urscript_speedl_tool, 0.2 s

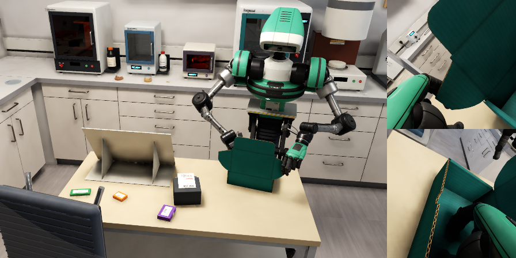R 289 962 1416, 0 100 0, 85 0 -53, 33, tips 16 26 123, 23 75 124, 6 74 124, -10 40 65, -21 40 58. L 452 846 1291, -11 98 -14, 60 18 78, 29, tips 15 -24 124, 24 -68 125, 6 -69 125, -10 -40 66, -21 -39 60. Base. Camera 1818, 1 45 89, 100 -3 0

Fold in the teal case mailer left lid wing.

speedl(in_tool([0.000, 0.000, 0.000, 0.00, 0.00, 0.00]), a=5) # right
rq_move(147) # right
set_thumb([0.000, 0.000, 0.000]) # right
set_index([0.000, 0.000, 0.000]) # right
set_middle([0.000, 0.000, 0.000]) # right
set_ring([0.000, 0.000, 0.000]) # right
set_little([0.000, 0.000, 0.000]) # right
speedl(in_tool([0.048, 0.143, -0.017, 0.05, 0.01, 0.00]), a=5) # left
rq_move(177) # left
set_thumb([0.000, 0.000, 0.000]) # left
set_index([0.000, 0.000, 0.000]) # left
set_middle([0.000, 0.000, 0.000]) # left
set_ring([0.000, 0.000, 0.000]) # left
set_little([0.000, 0.000, 0.000]) # left
set_base([0.000, 0.000, 0.00])
